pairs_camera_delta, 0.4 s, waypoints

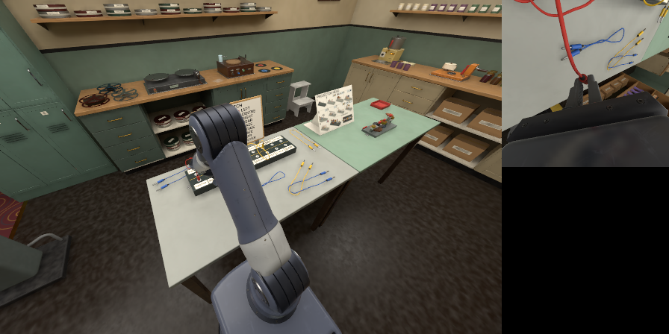R -57 77 796, 61 42 67, 48 -87 11, 12. Base. Head -31 45. Camera 762, 0 -71 -71

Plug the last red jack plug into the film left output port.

position x=-126 y=+28 z=-20 rotation rx=+22.1 ry=+1.4 rz=+16.7 grip=-12 | base forward=+0 left=+0 turn_left=+0.0
